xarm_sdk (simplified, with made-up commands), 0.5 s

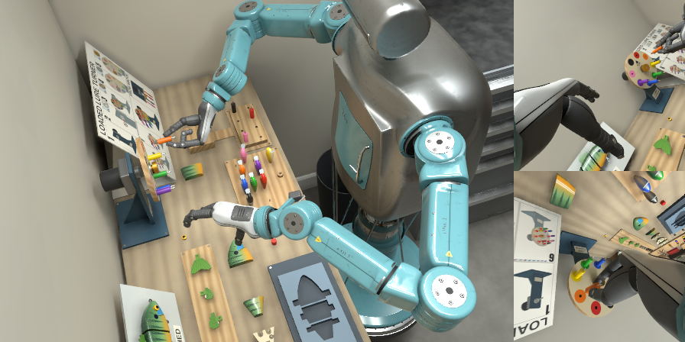R 579 -153 224, 100 -1 -3, -2 71 -71, 2, tips 15 35 124, 16 59 125, 7 45 62. L 535 186 264, 45 -25 -86, -74 43 -51, 96, tips 15 12 123, 21 -106 124, 4 -106 125. Base. Camera 550 783 1182, -13 -61 -78, -95 29 -8
right.set_servo_cartesian([578.8, -153.2, 224.1, -92.7, 44.9, -92.2])
right.set_gripper_position(15)
right.move_thumb(15.2, 35.3, 123.9)
right.move_index(15.8, 58.6, 124.8)
right.move_middle(6.8, 45.4, 62.3)
left.set_servo_cartesian([535.3, 185.9, 264.0, -149.1, 0.8, -120.0])
left.set_gripper_position(850)
left.move_thumb(15.2, 12.0, 123.1)
left.move_index(21.2, -105.7, 124.2)
left.move_middle(4.1, -106.2, 125.3)
base.move(0.0, 0.0, 0.0)

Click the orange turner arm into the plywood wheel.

right.set_servo_cartesian([595.7, -152.0, 223.8, -90.1, 45.0, -90.4])
right.set_gripper_position(0)
right.move_thumb(17.0, 48.2, 119.8)
right.move_index(17.8, 46.0, 120.0)
right.move_middle(6.8, 45.4, 62.2)
left.set_servo_cartesian([535.3, 186.0, 264.1, -149.0, 0.8, -120.0])
base.move(0.1, 0.0, 0.0)
